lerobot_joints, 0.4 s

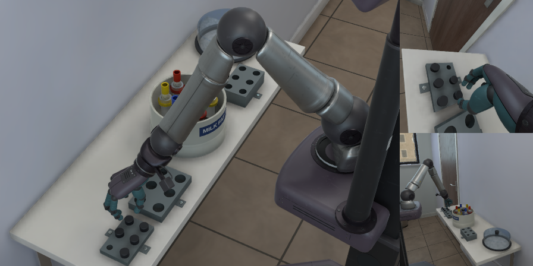R joints -37 45 0 107 -53 -13 39, 445 347 60, 0 0 -100, 59 81 0, 29, tips 15 24 125, 23 69 125, 6 69 125, -10 40 66, -22 39 60. Torso joints 716. Base. Camera -320 1060 1365, 43 -56 -71, -80 -60 0
{"j1.pos": -36.9, "j2.pos": 45.2, "j3.pos": -0.4, "j4.pos": 107.2, "j5.pos": -53.4, "j6.pos": -13.4, "j7.pos": 38.7, "grip.pos": 31, "thumb_x.pos": 14.9, "thumb_y.pos": 24.4, "thumb_z.pos": 124.6, "index_x.pos": 23.5, "index_y.pos": 68.7, "index_z.pos": 125.2, "middle_x.pos": 6.5, "middle_y.pos": 68.7, "middle_z.pos": 125.0, "ring_x.pos": -9.8, "ring_y.pos": 39.8, "ring_z.pos": 65.6, "little_x.pos": -21.5, "little_y.pos": 39.4, "little_z.pos": 59.9, "t1.pos": 716.2, "forward.pos": 0.0, "left.pos": 0.0, "turn_left.pos": 0.0}

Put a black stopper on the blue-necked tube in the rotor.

{"j1.pos": -38.7, "j2.pos": 47.1, "j3.pos": -2.6, "j4.pos": 106.8, "j5.pos": -50.9, "j6.pos": -15.4, "j7.pos": 37.2, "grip.pos": 31, "thumb_x.pos": 14.6, "thumb_y.pos": 24.7, "thumb_z.pos": 124.6, "index_x.pos": 23.4, "index_y.pos": 68.6, "index_z.pos": 125.2, "middle_x.pos": 6.5, "middle_y.pos": 68.9, "middle_z.pos": 125.1, "ring_x.pos": -9.8, "ring_y.pos": 39.6, "ring_z.pos": 65.3, "little_x.pos": -21.4, "little_y.pos": 39.5, "little_z.pos": 60.0, "t1.pos": 716.2, "forward.pos": 0.0, "left.pos": 0.2, "turn_left.pos": 0.0}
